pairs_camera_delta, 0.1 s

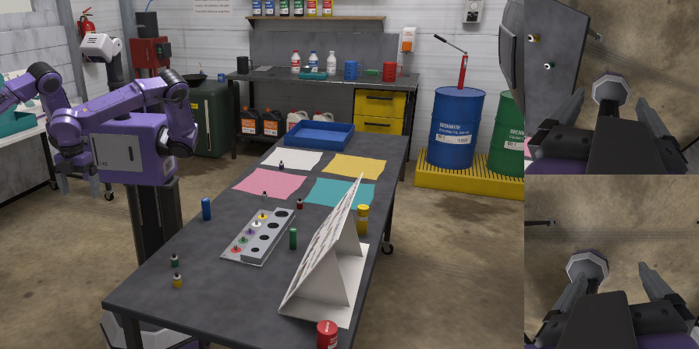R -971 81 1450, 2 92 40, -98 -6 19, 94. L -545 51 1293, 2 92 40, -98 -6 19, 94. Base. Camera 817, -2 -92 -40

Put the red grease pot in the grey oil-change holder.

R: position x=+0 y=-1 z=+1 rotation rx=-0.1 ry=+0.0 rz=+0.0 | L: position x=+0 y=-1 z=+1 rotation rx=-0.1 ry=+0.0 rz=+0.0 | base forward=+39 left=+0 turn_left=+0.0
